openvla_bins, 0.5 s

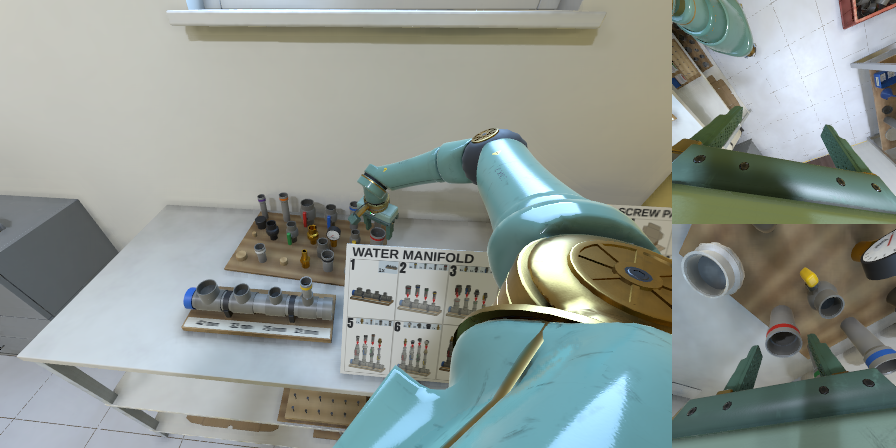R 135 20 828, 17 61 77, -78 -39 48, 64. L -523 336 -222, 0 77 64, -70 46 -55, 110. Base. Head -46 40. Camera 644, 0 -77 -64

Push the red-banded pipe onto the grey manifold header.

128 140 137 128 128 128 149 128 128 128 128 128 128 255 128 128 128 128 128
